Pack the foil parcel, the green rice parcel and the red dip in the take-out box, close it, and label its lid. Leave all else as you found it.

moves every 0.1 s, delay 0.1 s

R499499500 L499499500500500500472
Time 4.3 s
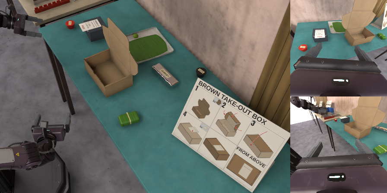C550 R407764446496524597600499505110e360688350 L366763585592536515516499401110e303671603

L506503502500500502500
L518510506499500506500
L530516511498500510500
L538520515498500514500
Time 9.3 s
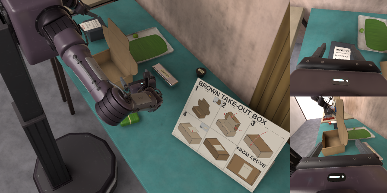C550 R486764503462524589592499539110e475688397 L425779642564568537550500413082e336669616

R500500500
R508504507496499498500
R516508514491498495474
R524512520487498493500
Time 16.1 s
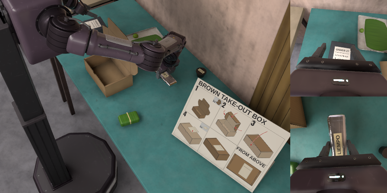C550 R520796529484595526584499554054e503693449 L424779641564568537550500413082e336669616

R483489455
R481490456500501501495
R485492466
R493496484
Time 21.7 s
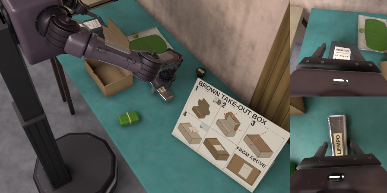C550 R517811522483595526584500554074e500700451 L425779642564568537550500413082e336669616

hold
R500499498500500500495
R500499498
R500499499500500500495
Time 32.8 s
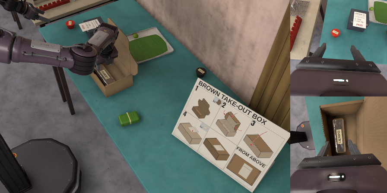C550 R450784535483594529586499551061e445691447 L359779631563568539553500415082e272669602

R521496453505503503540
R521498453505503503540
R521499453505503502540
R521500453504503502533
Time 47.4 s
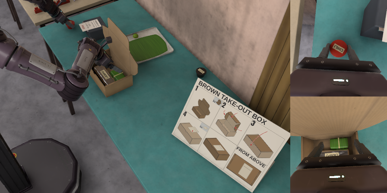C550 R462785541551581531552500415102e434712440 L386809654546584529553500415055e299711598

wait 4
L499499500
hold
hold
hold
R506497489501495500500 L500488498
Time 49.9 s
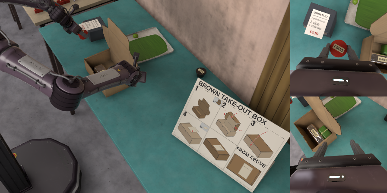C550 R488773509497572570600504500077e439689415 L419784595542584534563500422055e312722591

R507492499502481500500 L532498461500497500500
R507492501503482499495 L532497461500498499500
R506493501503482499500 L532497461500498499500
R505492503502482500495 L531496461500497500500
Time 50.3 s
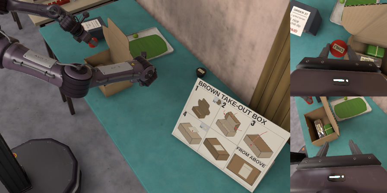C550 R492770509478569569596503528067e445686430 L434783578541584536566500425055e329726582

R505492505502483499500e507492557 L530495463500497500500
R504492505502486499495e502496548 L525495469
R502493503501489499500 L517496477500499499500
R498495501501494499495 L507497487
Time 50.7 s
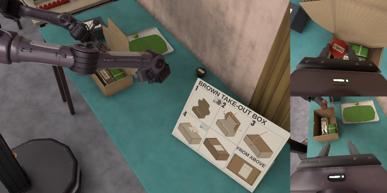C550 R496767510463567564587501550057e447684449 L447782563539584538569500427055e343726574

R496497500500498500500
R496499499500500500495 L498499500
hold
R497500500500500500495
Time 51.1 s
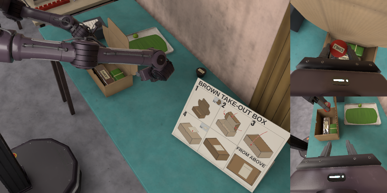C550 R496767510460567563585500553047e447684450 L448781560540584538569500428055e344726574

R497499500
R496499500500500500495
hold
R495498500500500500497 L498499501
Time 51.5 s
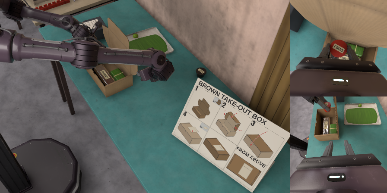C550 R496767511460567563585500553037e447684450 L448781560539584538569500428055e344726574

R494497500 L498499502
R494497501
L498499501
hold
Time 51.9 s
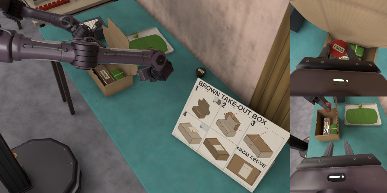C550 R495767511460566563585500553034e447683449 L448781561540584538569500428055e343726574

L498499500
hold
L500506501
L503518504
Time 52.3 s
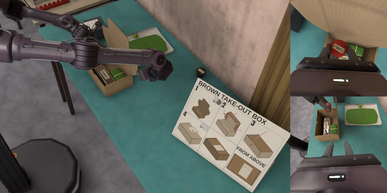C550 R495767511460566563585500553034e447683449 L448783561539584538569500428055e344725574

L506530507500499500500
L507539508e514498491
L505541506
R497498499 L502536504
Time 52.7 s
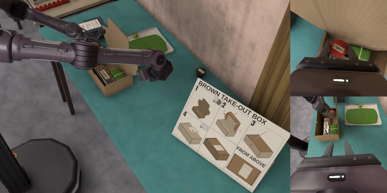C550 R495767511460566563585500553034e447683449 L451799564538584538570501428055e349725571

L500526501
L499517500500500500510
L498509500500500500506
hold
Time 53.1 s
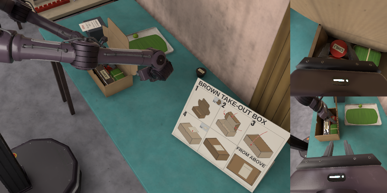C550 R495766511460566563585500553034e447683449 L452808565539584538570501429057e351724568

L498500500
hold
hold
hold
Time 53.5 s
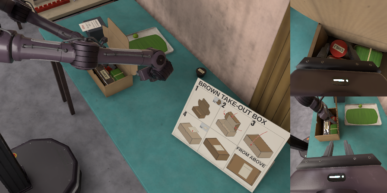C550 R495767511460566563585500553034e447683449 L452808565539584538570501428061e351724568

hold
L498485499
L496471499
L493460498
L489454496
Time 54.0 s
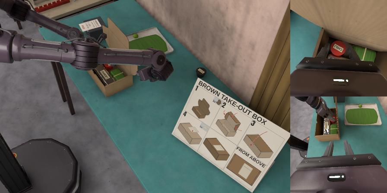C550 R495767511460566563585500553034e447683449 L451797564539584538570500428061e348724572

L486455500500505499500
L483462505500511498500
L482475512500515498500
L484486516500517497495e472496521
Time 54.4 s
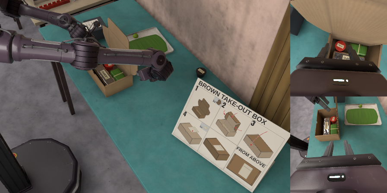C550 R495766511460566563585500553034e447683449 L444781565546583532559499419061e337725581

L486491517499519497500
L488492516499519497500
L488492516499519497500
L489491516500519496500
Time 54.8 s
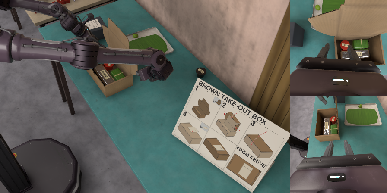C550 R495767511460566563585500553034e447683449 L439778573557581516533496406056e324720590

L490491517500519496495
L491492517499519497500
L492492516499518497495
L492493516499518497500
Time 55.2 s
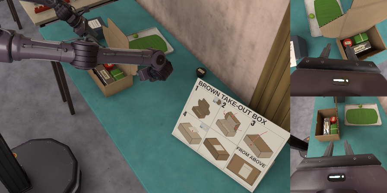C550 R495766511460566563585500553034e447683449 L436774580563578499505494400046e316713598

L494493516499519497495
L495493516500519497500
L496493515500519497495
L497493514499519496500
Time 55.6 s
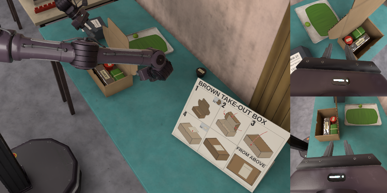C550 R495766511460567563585500553034e447683449 L434771587563575480476494403036e315708602

L498494514499518496500
L498495514500518497500
L500495513500519497500
L502495512500519497500
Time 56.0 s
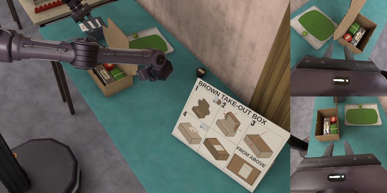C550 R495766511460567563585500553034e447683449 L434769593559571461449496414036e321703604

L503495511500519497500
L503495510499518497500
L504495508499518497500
L505496506500517498500
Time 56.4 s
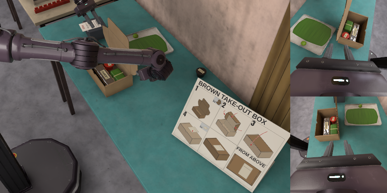C550 R495766511460567563585500553034e447683449 L436768598549568445427498432036e338696603

L505496505500514498500e560474478
L503496505501511498500e551479475
L500495504501507498500e533489480
L498496500
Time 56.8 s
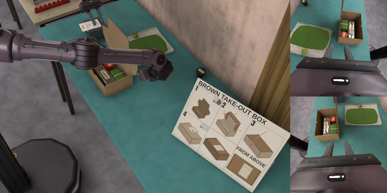C550 R495767511460566563585500553034e447683449 L439766601541567437416500446036e357688595

hold
hold
hold
hold
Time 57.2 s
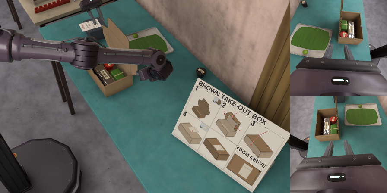C550 R495766511460567563585500553034e447683449 L438766601540566437416500446036e357688594

L497499496
L496499494
hold
hold
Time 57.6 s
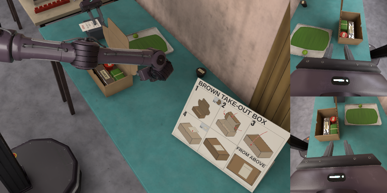C550 R495767511460566563585500553034e447683449 L438767600540566437416500446036e356688595

L496498497
hold
hold
R492503508 L502503490
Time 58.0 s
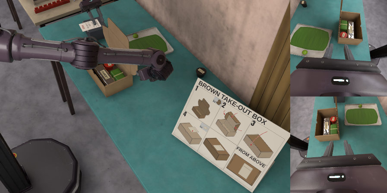C550 R495767511460566563585500553034e447683449 L438767600540567437416500446036e356688595

R487507517e498505506 L508508482501500500500e505505496
R484511524e498507509 L512511476e505506496
R483513525e496511514 L513512475500500501500e508505492
R483512522500500499500e496512515 L511512477e510505490
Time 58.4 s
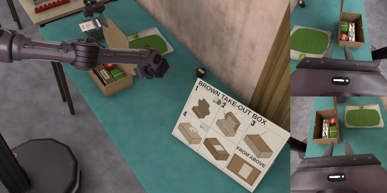C550 R489771521460566563584500553034e446685451 L444772592539567437416500446036e357690594

R487509515 L507509482e508505491
R492504508 L502504490
L499501496
L497499498
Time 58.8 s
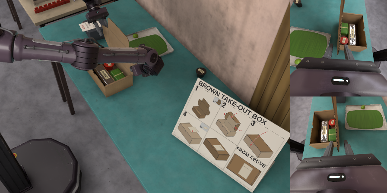C550 R487774525460567563584500553034e446687452 L447775587539567437416499446036e358691592

R497499498500501500466 L497499498500500499464
hold
hold
R498498500
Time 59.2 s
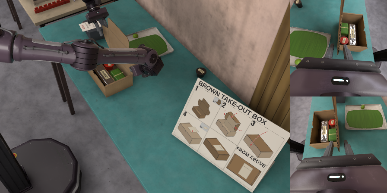C550 R487775525461567563585500553022e446687452 L447775587540567437416500446016e358691592

hold
hold
hold
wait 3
R499498500 L496497499
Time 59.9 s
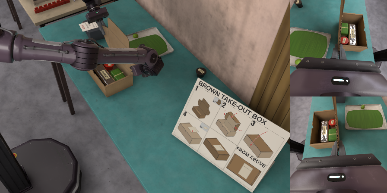C550 R487775525461567563585500553002e446687452 L447775587540567437416500446002e358691592

hold
R498498499
L497498499
hold
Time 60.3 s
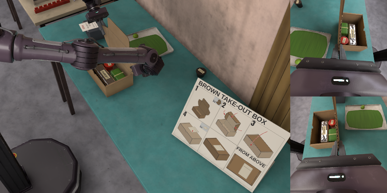C550 R487774525461567563585500553002e446687452 L447775587540567437416500447002e358691593

L497498499500499500500
R496499498500504500500 L495499498500495500500
R494499497500510500500 L493499496500491500500e476505517
R491499496500514500500 L492499494500487500500e466508519
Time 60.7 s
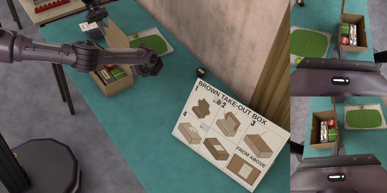C550 R487775525465567566588500547002e446687446 L446775587544568441420500441003e351692597

R491499496500517500500 L492498494499483500500
R491499497500518500500 L493498494499482500500
R492499498501518500500 L494498494499482499500
R492499499501518501500 L495498494499481499500
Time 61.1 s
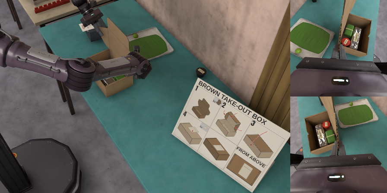C550 R484775524484568572598499522002e443690427 L444775585558568455438501422002e333698604

R492499499501518501500 L496498494499481499500
R492499499501518500500 L497498494499482499500
R492499500500518500500 L497499494499482499500e484514496
R492499501500518501500 L497499493499482500500
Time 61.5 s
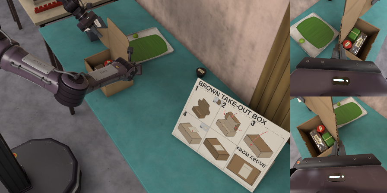C550 R481774523505567574600499494002e438692416 L443775582569567473463501407002e322703604

R492499501500518501500 L497499493499483500500
R492499501500517500500 L497499493500483499500
R493499502501517500500 L498499493500482499500
R493500502501518500500 L499499493500482499500
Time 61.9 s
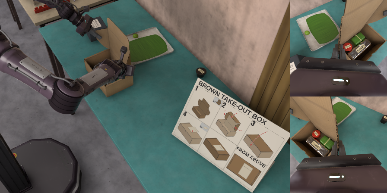C550 R478774524525567570594500466002e435694411 L442774580574567493490501400002e318707602

R493499503500518500500 L499499493500483499500
R493499503500517500500 L499499493500483499500
R493500503501517499500 L500499493500483499500
R492500503502517498500 L500500493501483498500
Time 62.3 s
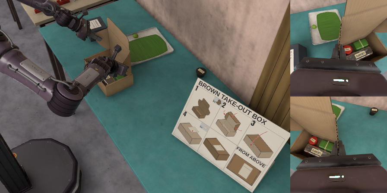C550 R476774525544566560581499442002e434698412 L442775577573567514517501402002e319712598

R492501503502517498500 L499500492501482497500
R492501503503517497500 L498500492501483496500
R491502502504517496500 L499501492502484494500
R491503502506515494500 L498502492503484492500
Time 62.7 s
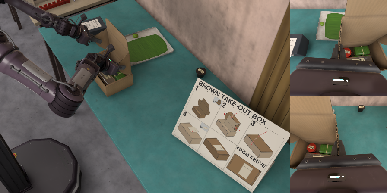C550 R472775527562562548562499422002e433705417 L442775574571562535543501410003e325717594

R490504501507514492500 L497503491504485491500
R490506499508511490500 L495505491505489488500
R490507498509508488500 L494507492507492487500
R490509496510505486500 L492508494508495486500
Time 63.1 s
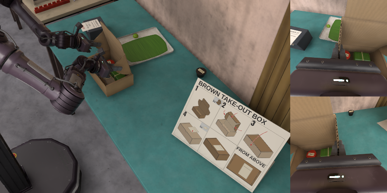C550 R469778527578546543547502412002e431713427 L440778570572546552559499419002e338718588

R491510495509501485500 L491509495509499485500
R492511494509499484500 L491510496510501485500
R492511495508499485500 L492510496510501486500e504522468
R493511496508499484500 L492510497510500486500e497526463
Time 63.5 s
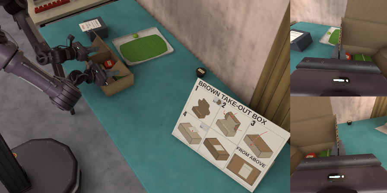C550 R466782525586520548548504412002e425722437 L437783568580520557558497419002e344724576

R494511496508499484500e469527519 L492510497510500486500e494526459
R495509497506499487500e468525514 L494508497508501488500e493522461
R495507497504500490500e472519512 L495506497506501491500e493516467
R497504498e483511509
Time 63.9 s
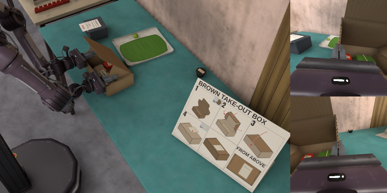C550 R464786523586498550550504414002e413732443 L435787567582498557557497418002e341734559

R498502499500501498500e493504504 L498500499
hold
L499499500
hold
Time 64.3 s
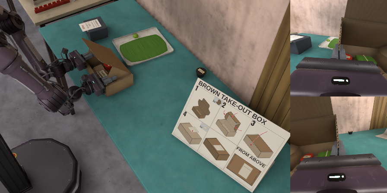C550 R464787523587497550550504414002e411733443 L435787567582497557556497418002e341734558

hold
L500499501
L501499501
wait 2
R499499500500500500500
hold
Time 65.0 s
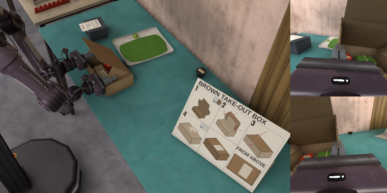C550 R464787523587497550550504413002e411733443 L435787567583497556556497417002e341734558

hold
hold
hold
R499499500500500500514
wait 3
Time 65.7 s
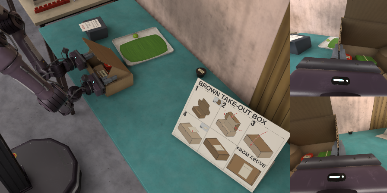C550 R464787523587497550550504413012e411733443 L435787567583497556556497417002e341734558

hold
R499499500
R493500496
R482500489e489506488 L499499501
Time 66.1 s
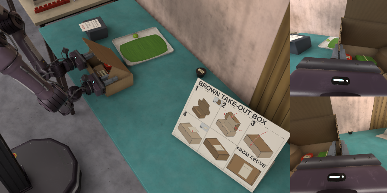C550 R463787523587497550550504413016e411733443 L435787567582497556556497417002e341734558

R471498483499499500500e483507473
R462493480497497500500e483504463
R465483484494494501500e493495457
R475471495491491502500e510483455
